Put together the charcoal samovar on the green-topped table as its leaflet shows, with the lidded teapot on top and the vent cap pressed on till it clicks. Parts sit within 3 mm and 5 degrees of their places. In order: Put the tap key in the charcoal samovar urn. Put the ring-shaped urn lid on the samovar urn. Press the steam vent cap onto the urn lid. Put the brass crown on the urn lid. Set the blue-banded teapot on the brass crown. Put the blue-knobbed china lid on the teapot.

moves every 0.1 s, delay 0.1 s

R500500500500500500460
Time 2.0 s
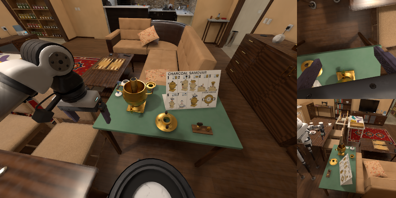C545 R451582302499600500400499506110e421554222

R506502501500498500460
R514506504500496500460
R527511507500492500500
R539515511500488500500e502481518
R548518512500485500460e504474525
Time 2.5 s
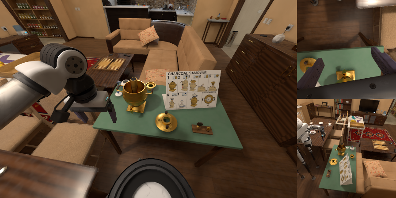C545 R459586304499600500400499497092e421552224

R551519513500484499460e500484537
R553520514500484499460e497492548
R553521514500484499500e495503559
R553521514500484500500e498507566
R553521514500484499500e503509569
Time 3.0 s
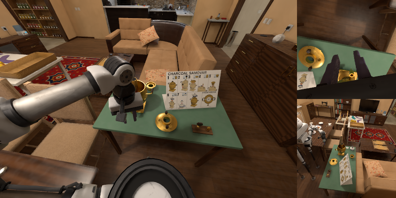C545 R482595310499600499404499472030e420545246

R553520514500484499500e511505569
R553520514500484499500e517506569
R552521513501484500500e523510570
R552521514501484500500e530508567
R552521514500484500500e534511564
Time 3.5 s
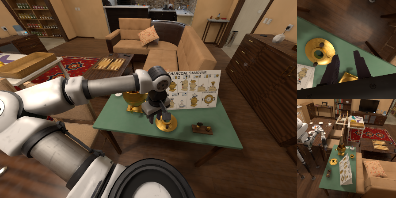C545 R512607318499600500418499443030e427548282

R553521514500484499500e539511559
R553521514500484499500e543506552
R552520514501484500500
R552521514501484500500
R552521514501484500500
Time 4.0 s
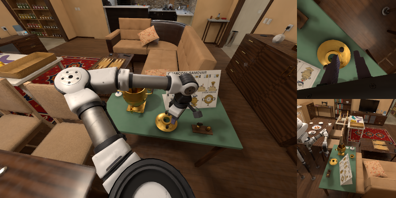C545 R539618326499600500438499422030e448550312

R552521514501484500500
R552521515501484500500
R552521515501484499500
R551521515500483499500
R549523514501484499500
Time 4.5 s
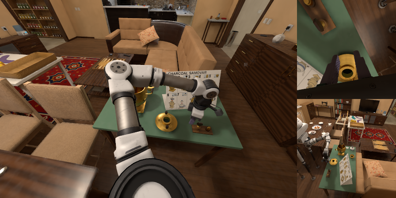C545 R564628333499600500460499408030e475553329

R546525513501485500500
R536524511501487500500
R523522507501491500500
R511515504501495499500
R504507502500498499500
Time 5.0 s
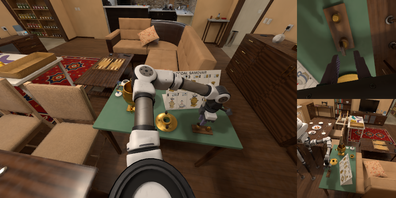C545 R585640338499600500485500401030e497560335

hold
hold
R500501501
R500507502
R501514504
R501518503
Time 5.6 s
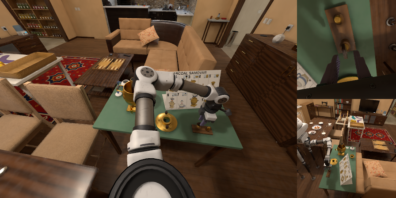C545 R585642339500600500486500401030e498562336

R501518501
R500511499
hold
R500500500
R500500500501500500470
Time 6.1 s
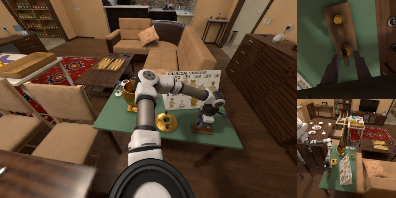C545 R585649340500600500486500401030e499565336

hold
hold
hold
hold
hold
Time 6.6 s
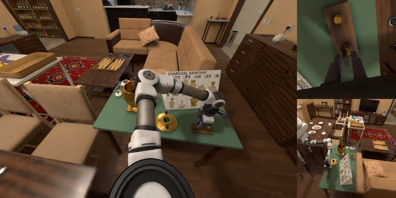C545 R585649340500600501486501401014e499565336

hold
hold
R500499500
R500494500
R500488500
R500481501
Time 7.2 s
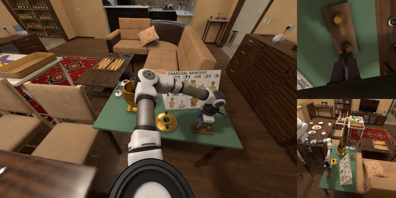C545 R585647340500600501486501401007e499565336

R500477501
R500479500
R500484500
hold
R500497501
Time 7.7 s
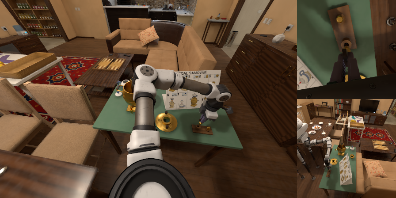C545 R586638340500600501486501401007e498560335

hold
hold
R491498501
R481496503
R468494506
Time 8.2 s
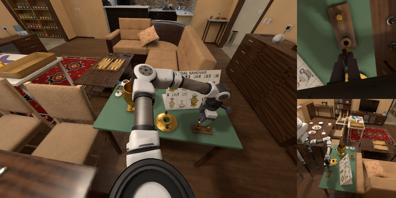C545 R583637340500600501486501401007e496559335

R458492507499500500500
R451490508
R449490509
R448490509
R448490509
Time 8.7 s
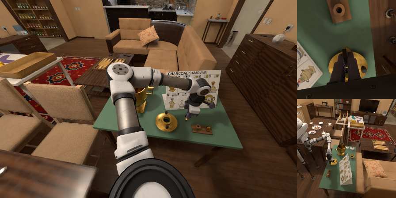C545 R560633344500600500486500401007e476555329

R448490509
R448490509
R449490509
R448490509
R448491509
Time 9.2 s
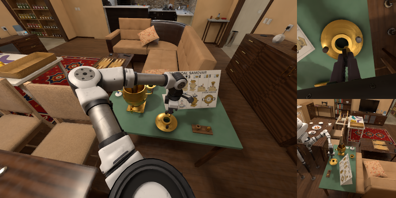C545 R533628348500600500486500401007e453552316

R448490509
R448490509500499500500
R448490509
R448491509
R448491509
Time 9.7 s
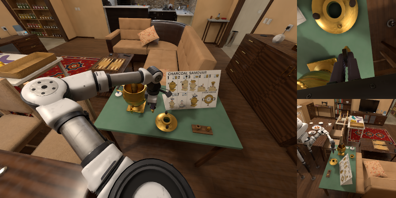C545 R505622353500600500486500401007e436551299

R448491510
R448491509
R450495508
R454499508
R467505506
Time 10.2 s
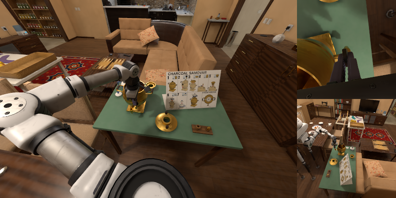C545 R479619357500600500486500401007e426552285

R480509503
R492508501
hold
hold
hold
R502504504
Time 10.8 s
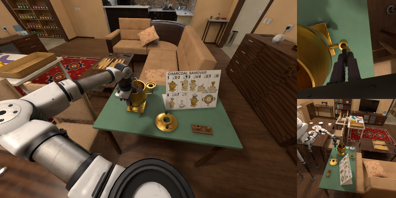C545 R471621358500600500486500401007e424554282

R504508507
R503510505
R502510502
R500510500
R500510500
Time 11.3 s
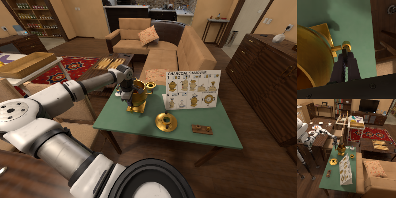C545 R472625360500600500486500401007e424556284

R501510500
R501509500
hold
hold
hold
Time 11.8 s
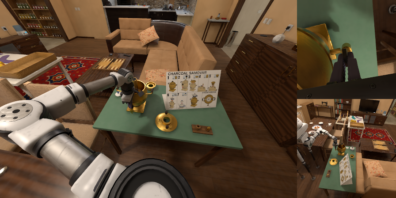C545 R472629360499600500486500401007e424558285

R500501500500500500523
hold
hold
hold
hold
hold
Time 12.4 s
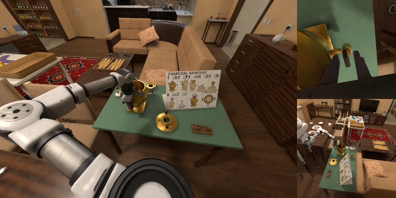C545 R472630360499600500486500401030e424558285

R500494500
R500485500
R502479498500499500540
R505478495500498500540
R512486487500494500540
R522498478500488500540
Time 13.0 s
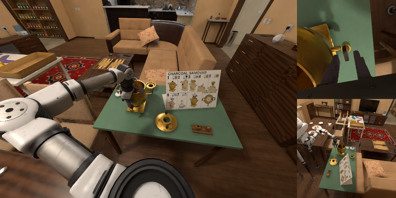C545 R473622359499600500488500401030e425555284

R532508474499484500540
R540514479499482500540
R545517486500481500533
R548518492500481499500
R550518497500481499500
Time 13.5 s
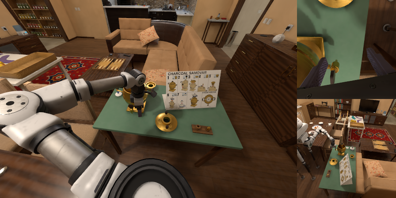C545 R490626349499600500515500401090e428551287

R551518501500481500500
R552519504500480500500
R552519506500480500500
R550520507500481500500
R547522507501482500500
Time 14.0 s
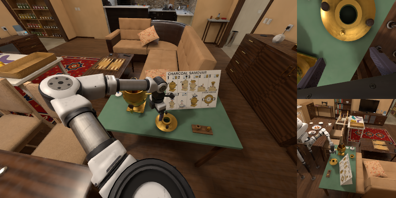C545 R517636350499600499549500413094e442553307

R538523506501484500500
R524521504500489499500
R512515502500493499500
hold
R501501500
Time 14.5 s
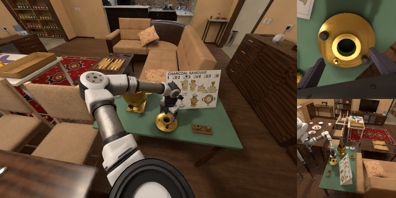C545 R533647353500600499568500427094e455558320

hold
hold
R500507500500504500500
R500515500501507500500
R500521500501506500500
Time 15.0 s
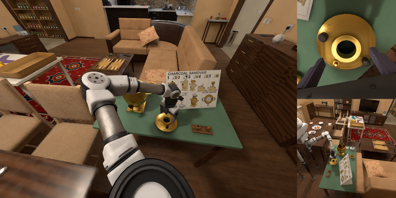C545 R534648353500600500568500426094e455559321

R500521499500503500500
R500520500
R500517500
R500511500
hold
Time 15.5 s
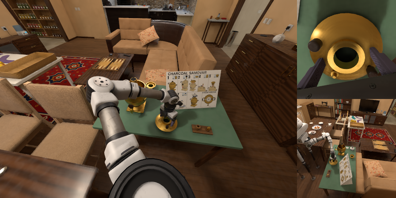C545 R534659353500600500563500423094e456565323

hold
R500500500500500500460
R500500500500500500460
R500500500500500500460
hold
R500500500500500500460
R500500500500500500460
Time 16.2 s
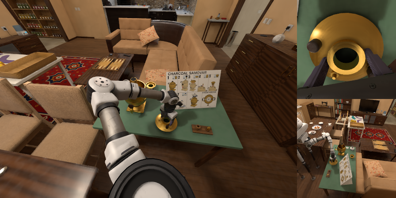C545 R534659353500600500563500423070e456565323

R500499500500500500490
R500493500500500500490
R500486500500500500490
R500481500
R500481500
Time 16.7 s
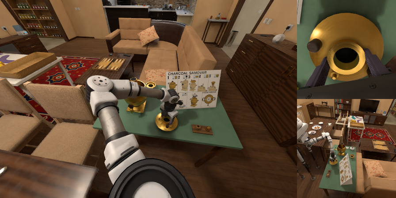C545 R534656353500600500563500423070e456564322

R500487501
hold
hold
hold
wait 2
R500490500500504500500
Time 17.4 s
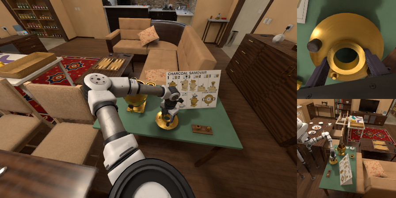C545 R534652353500600500563500423070e456561321

R499478500500508500500
R497465501500513500500
R495458501500516500500
R491455503500518500500
R488455503500519500500
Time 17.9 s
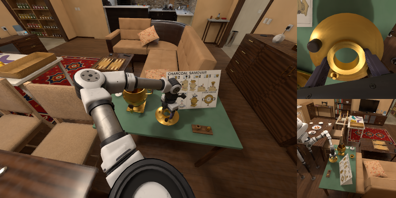C545 R532637353500600501546501411070e453555318

R485456504499519500500e483500487
R482456505499518500500e482504487
R478458506500518500500e483499485
R476459506500519500500e486491484
R474460506500519500500
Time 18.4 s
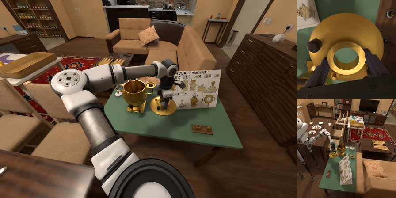C545 R523614355500600500513500401070e446552310

R471461507500519500500
R470463509500518500500
R470466511500518501500
R470469513500519501500
R470472516500519500500
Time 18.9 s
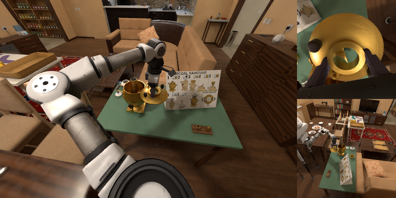C545 R507595360499600500479500402070e439548302

R470475519500519500500
R470478522500519501500e501496498
R471483525500519501500e504495501
R471486529500518501500
R472491533500518500500
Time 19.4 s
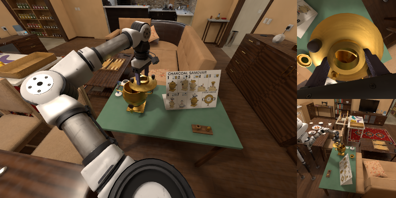C545 R492583370499600500447500415070e439547301

R472495535500519500500
R474500537501519500500
R476505535501518501500
R483511526501515501500
R490514516500510501500
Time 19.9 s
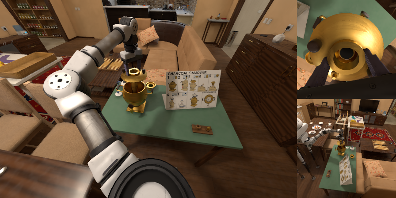C545 R478583388499600500422500437070e444550308

R496509507500505500500
R499503502500502500500
hold
hold
R501504499501500500500
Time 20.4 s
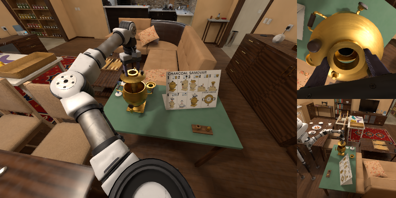C545 R476586391499600500418499443070e445553310

R501509498502500499500
R501512498
R501513499
R501517500
R500520500
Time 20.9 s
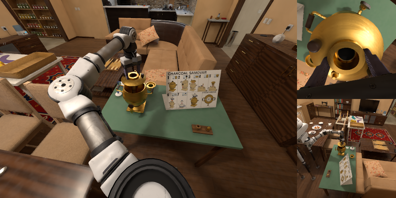C545 R477592390500600502418501443070e442556309

R500522499
R500521499
R500519500
R500515499
R500512499
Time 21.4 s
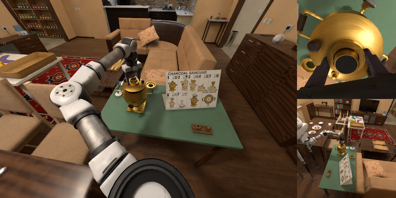C545 R477602391500600502418501442070e440561309

R500509499
R501505499
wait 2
R500499500
R499500501500500500524
hold
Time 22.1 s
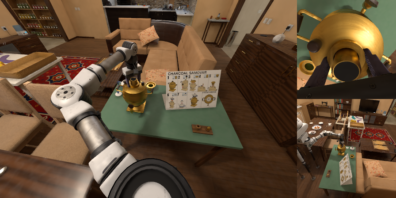C545 R477607391500600502418501442070e439563309

hold
hold
hold
hold
R500498500
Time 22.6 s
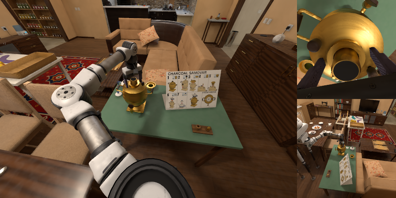C545 R476607391500600502418501442094e440563309

R500490500
R500480501
R501471501
R503469499500499500460
R511476495500495500460
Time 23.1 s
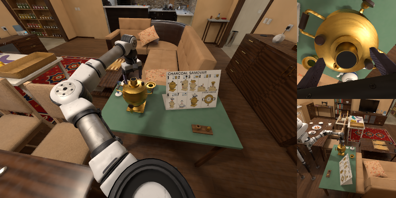C545 R477598391500600502418501442094e441560309

R522488490500490500460
R535500485499486500500
R542507482499483500500
R546511480500481500460
R546513480500481500500
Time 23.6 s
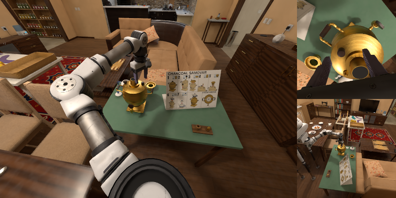C545 R492595384499600502433501425058e443555310

R545514480500481500500
R545515481500481500500
R545515480500481499500
R544516480500481499500
R544518480499480499500
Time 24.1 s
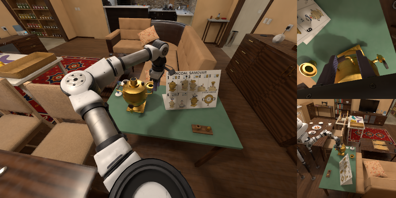C545 R516603374499600502463501407040e448555314

R544519481499481500500
R544519481500481500500
R543519481500481500500
R543520481500480499500
R543521481500481499500
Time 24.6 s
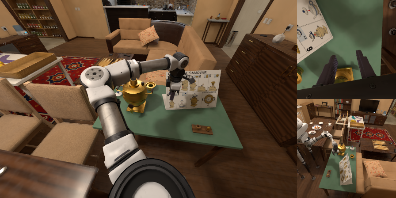C545 R539613365498600500497500400040e459555321

R543521481500481500500
R543520481500481500500
R543520481500481499500
R543521481501481499500
R543521481501481500500
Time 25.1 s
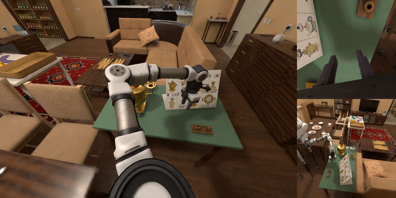C545 R562624355499600500531500405040e474556329

R543520481500480500500
R543520481500480499500
R543521481500481499500
R543522481501481500500
R542522482501481500500
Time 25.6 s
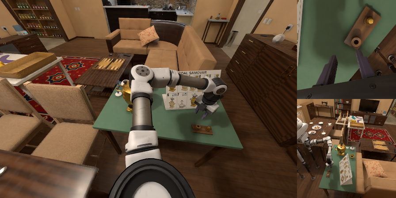C545 R584635345500600500562500422040e494560335

R540523482500481499500
R536524484500482499500
R526523489501486500500
R515519493501491500500
R506512497
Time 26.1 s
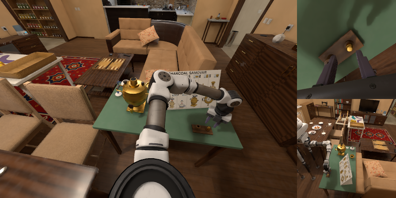C545 R602647338499600500583501444040e514566336

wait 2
R500499500500500500500
R500500500
R500506499
R501512499
R501516499499499500500
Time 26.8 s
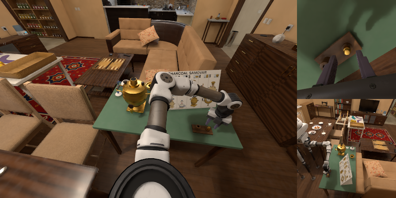C545 R603649337500600500584500445040e516568336

R500517500
R500516500
R500513499
R500508499
hold
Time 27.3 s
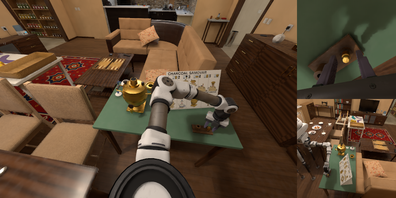C545 R603658337500600499584500446040e517572336

hold
R500500500500500500460
hold
hold
hold
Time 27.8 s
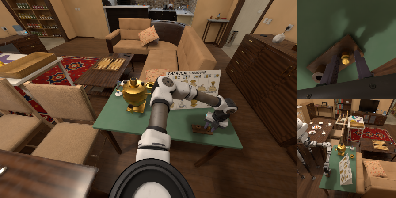C545 R603658337500600499584500446025e518573336

hold
hold
R500498501
R500491501
R500483501
R500479500
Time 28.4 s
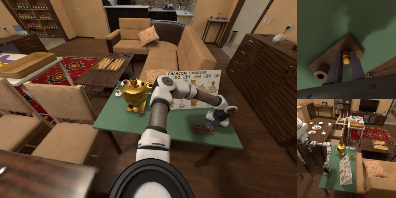C545 R603657337500600499584500446017e517572336

R500481500
R500488500
hold
hold
hold
R493496505
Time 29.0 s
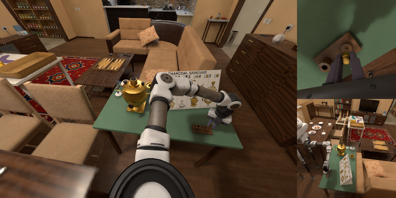C545 R603650337500600499584500446017e516568336

R485492511500499500500
R475487519500497499500
R467484525500496500500
R461482529500496500500
R459481529500496500500
